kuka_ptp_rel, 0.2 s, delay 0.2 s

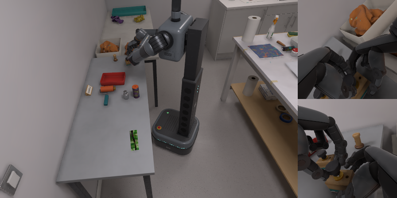R joints 25 40 -24 76 108 -71 -15, 537 -152 911, -50 65 -57, 79 61 0, 55, tips 17 11 124, 27 82 125, 6 83 124, -13 40 67. L joints 51 3 -69 84 11 -98 95, 526 -140 957, 1 0 -100, -96 -27 -1, 25, tips 17 -24 124, 25 -65 125, 6 -66 125, -14 -43 57. Torso joints 745. Base. Camera -394 1221 1873, 36 -62 -69, -89 -45 -6

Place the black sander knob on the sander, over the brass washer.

R: PTP_REL {A1 -0.09, A2 0.06, A3 0.04, A4 0.12, A5 0.03, A6 0.02, A7 0.00}
R: GRIP(55.7)
L: PTP_REL {A1 -0.23, A2 0.19, A3 -0.06, A4 0.49, A5 -0.16, A6 -0.23, A7 0.05}
L: GRIP(9.7)
